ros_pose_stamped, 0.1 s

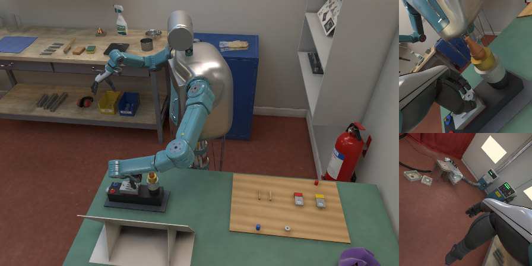R 472 -315 249, 0 0 -100, 100 0 0, 96, tips 15 -12 123, 21 106 124, 4 106 125. L 377 329 121, -1 1 -100, 45 89 1, 28, tips 15 -25 125, 24 -68 126, 6 -67 125. Base. Camera 338 1417 1283, -19 -75 -64, -97 25 -1
right_pose: {position: {x: 0.4719, y: -0.3149, z: 0.2491}, orientation: {x: -0.707, y: -0.707, z: 0.000, w: 0.000}}
right_gripper: {position: 0.0960}
right_thumb: {thumb_x: 0.0150, thumb_y: -0.0120, thumb_z: 0.1231}
right_index: {index_x: 0.0212, index_y: 0.1056, index_z: 0.1243}
right_middle: {middle_x: 0.0040, middle_y: 0.1063, middle_z: 0.1253}
left_pose: {position: {x: 0.3771, y: 0.3288, z: 0.1208}, orientation: {x: -0.233, y: -0.972, z: -0.004, w: 0.004}}
left_gripper: {position: 0.0276}
left_thumb: {thumb_x: 0.0153, thumb_y: -0.0253, thumb_z: 0.1249}
left_index: {index_x: 0.0239, index_y: -0.0682, index_z: 0.1258}
left_middle: {middle_x: 0.0060, middle_y: -0.0675, middle_z: 0.1254}
base: {forward: 0.0000, left: 0.0000, turn_left: 0.000}

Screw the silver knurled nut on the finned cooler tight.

right_pose: {position: {x: 0.4717, y: -0.3148, z: 0.2492}, orientation: {x: -0.707, y: -0.707, z: 0.000, w: 0.000}}
left_pose: {position: {x: 0.3771, y: 0.3286, z: 0.1208}, orientation: {x: 0.005, y: -1.000, z: 0.000, w: 0.002}}
left_gripper: {position: 0.0277}
left_thumb: {thumb_x: 0.0154, thumb_y: -0.0252, thumb_z: 0.1249}
left_index: {index_x: 0.0239, index_y: -0.0683, index_z: 0.1258}
left_middle: {middle_x: 0.0060, middle_y: -0.0676, middle_z: 0.1254}
base: {forward: -0.0002, left: 0.0001, turn_left: 0.000}
